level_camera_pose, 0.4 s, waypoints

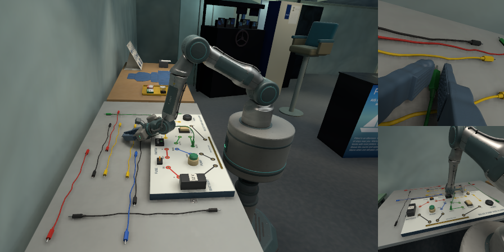R -286 609 1097, -85 43 31, 28 -13 95, 11. Base. Camera 629, 3 44 90, 100 -7 0
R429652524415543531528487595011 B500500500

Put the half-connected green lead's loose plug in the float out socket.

R439626526432548555548473583009
